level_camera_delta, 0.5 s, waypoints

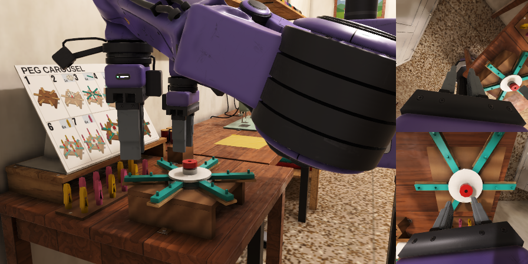R -35 189 765, -2 100 1, -27 0 -96, 43. L -98 128 495, 0 100 0, -2 0 100, 28. Base. Camera 346, 0 21 98, 100 1 0

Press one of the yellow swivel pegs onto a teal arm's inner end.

R433492582500438510481 L500500500 B500500500
